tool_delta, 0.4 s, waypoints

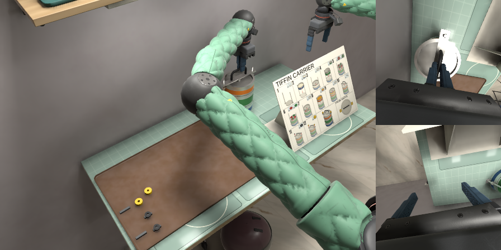R 528 705 1276, 0 100 0, -79 0 -62, 110. L 175 731 1160, 0 100 1, 55 1 -84, 9. Base. Camera 946, -5 67 74, 100 8 0

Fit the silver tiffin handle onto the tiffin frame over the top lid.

R500500500 L500500501500500500517 B500500500
